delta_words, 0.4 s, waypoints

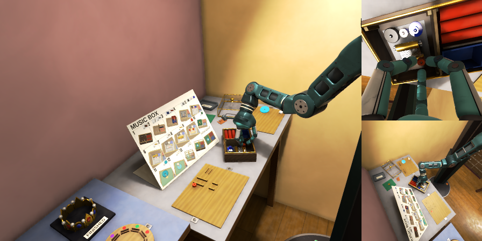R 228 682 979, -1 100 1, 74 0 67, 21, tips 0 -19 153, 16 9 152, -16 9 153. Base. Camera 734, -5 48 87, 99 10 0

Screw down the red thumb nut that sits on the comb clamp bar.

R right 0 ccw 55 tipright 1 close 1t500500500i500500500m500500500 B500500499
